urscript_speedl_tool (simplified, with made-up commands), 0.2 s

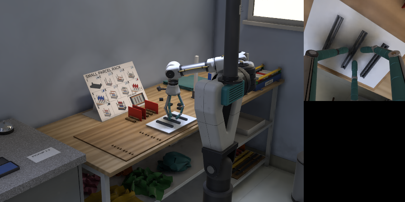R 117 897 2091, 0 100 0, 67 0 75, 34, tips 0 -24 200, 20 12 199, -20 12 199. Base. Camera 945, 0 36 93, 100 0 0

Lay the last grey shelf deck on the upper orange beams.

speedl(in_tool([0.000, 0.000, 0.024, 0.00, 0.00, 0.00]), a=5)
rq_move(205)
set_thumb([0.000, 0.000, 0.000])
set_index([0.000, 0.000, 0.000])
set_middle([0.000, 0.000, 0.000])
set_base([0.000, 0.000, 0.00])
